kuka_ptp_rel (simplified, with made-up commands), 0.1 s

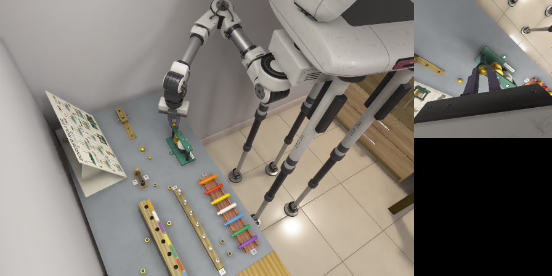R joints 79 107 -96 132 -81 75 166, 586 -80 118, 0 0 -100, -91 42 0, 19. Torso joints 578. Base. Camera 761 652 1056, -25 -54 -81, -95 29 10

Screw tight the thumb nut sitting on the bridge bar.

GRIP(0.3)
